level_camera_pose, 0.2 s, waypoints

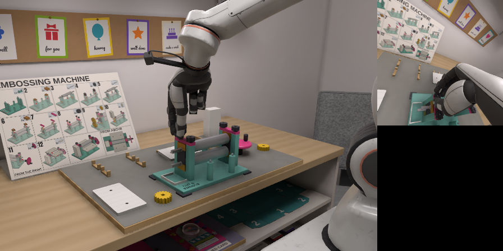R -21 258 881, -1 100 2, -19 -2 98, 13, tips 22 50 176, 34 85 178, 8 84 177, -14 61 80, -31 59 72. Base. Camera 415, 0 27 96, 100 -2 0
R495565470499600502481498598013t500500500i500500500m500500500r500500500l500500500 B500500500

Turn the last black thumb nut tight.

R495565470500600502512498599000t502523492i497485495m500491496l501500500
